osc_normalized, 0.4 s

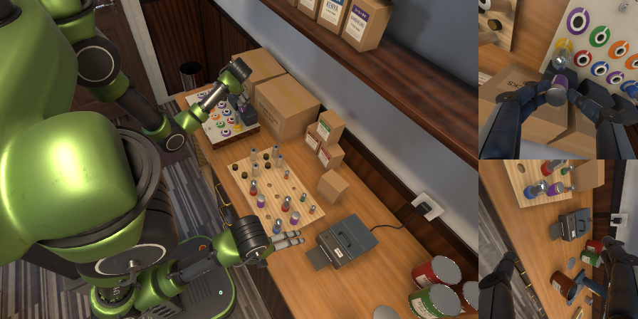R 362 -248 206, 68 -7 -73, 73 -8 68, 126, tips 0 -75 146, 12 74 147, -12 74 147. L 549 393 202, 29 3 -96, -39 92 -8, 23, tips 0 20 144, 12 -19 146, -12 -20 147. Base. Camera 160 -416 996, 25 53 -81, 90 -44 -2

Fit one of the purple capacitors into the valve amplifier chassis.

[0.000, 0.002, 0.001, 0.000, 0.000, 0.000, -1.00, 0.000, 0.000, 0.000, 0.000, 0.000, 0.000, 0.000, 0.000, 0.000, 0.001, 0.270, 0.029, 0.011, 0.210, -0.401, 0.87, 0.000, 0.000, 0.000, 0.000, 0.000, 0.000, 0.000, 0.000, 0.000, 0.000, 0.000, 0.000]
